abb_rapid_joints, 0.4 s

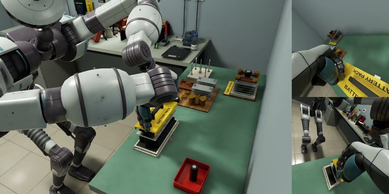R joints 139 39 -101 87 136 -85 -86, 725 -114 135, 0 -1 -100, -65 76 -1, 14, tips 20 41 152, 33 75 154, 8 76 153. L joints 156 25 -117 109 84 -95 134, 728 78 136, 0 1 -100, -56 -83 -1, 14, tips 22 -41 152, 34 -76 155, 8 -75 153. Torso joints 267. Base. Camera 1040 -680 674, -40 74 -54, 89 45 -5
T_ROB_R: MoveAbsJ [139.1,38.6,-101.0,86.6,136.4,-84.6,-86.3], vmax, fine, tool0;
T_ROB_R: g_MoveTo 14.3;
T_ROB_R: Set_thumb [20.5,41.2,152.2];
T_ROB_R: Set_index [33.3,75.5,153.6];
T_ROB_R: Set_middle [8.4,76.3,153.4];
T_ROB_L: MoveAbsJ [156.1,25.0,-117.2,109.3,84.3,-95.4,133.6], vmax, fine, tool0;
T_ROB_L: g_MoveTo 14.0;
T_ROB_L: Set_thumb [22.5,-41.1,152.3];
T_ROB_L: Set_index [34.5,-75.7,154.6];
T_ROB_L: Set_middle [8.2,-75.5,153.5];
Set_torso [267.1];
Set_base [0.0,0.0,0.0];

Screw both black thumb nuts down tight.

T_ROB_R: MoveAbsJ [144.6,47.1,-106.6,98.8,129.9,-59.9,-52.3], vmax, fine, tool0;
T_ROB_R: g_MoveTo 0.1;
T_ROB_R: Set_thumb [23.1,60.7,145.8];
T_ROB_R: Set_index [31.6,66.9,150.8];
T_ROB_R: Set_middle [8.2,67.6,149.8];
T_ROB_L: MoveAbsJ [152.8,36.7,-111.8,118.3,68.5,-81.1,101.8], vmax, fine, tool0;
T_ROB_L: g_MoveTo 0.2;
T_ROB_L: Set_thumb [23.9,-61.0,145.5];
T_ROB_L: Set_index [31.5,-63.7,150.6];
T_ROB_L: Set_middle [8.2,-68.1,150.3];
Set_torso [266.3];
Set_base [0.1,0.1,0.0];
